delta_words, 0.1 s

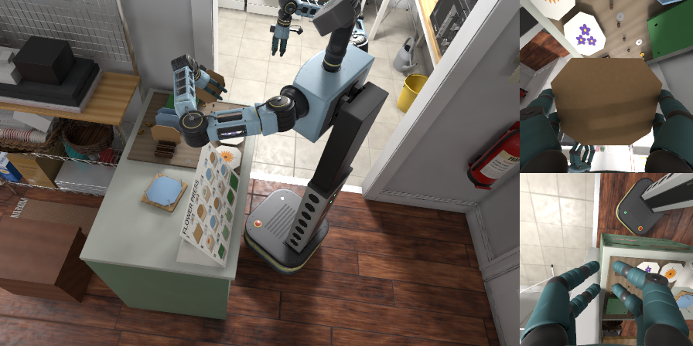R 175 992 1352, -6 100 -7, 1 -7 -100, 16, tips 19 -16 131, 19 16 131, -19 16 131, -19 -16 131. L -120 1023 1116, 37 82 43, -80 5 59, 112, tips 19 73 127, 19 -73 126, -19 -74 127, -19 74 127. Base. Camera 2142, 8 83 56, 100 -9 0

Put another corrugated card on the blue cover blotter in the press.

R right 15 down 4 away 15 tipaway 4 ccw 5 tipright 3t500500500i500500500m500500500 L left 52 down 31 near 57 tipnear 6 ccw 2 tipleft 3t500496502i500507503m500509504r500493503 B500500500
